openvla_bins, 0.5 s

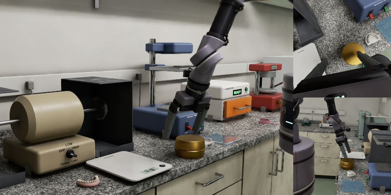R 115 110 1154, -23 85 47, 84 -7 54, 110. Camera 365, 1 -99 -14

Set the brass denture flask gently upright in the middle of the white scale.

157 139 142 128 162 132 255
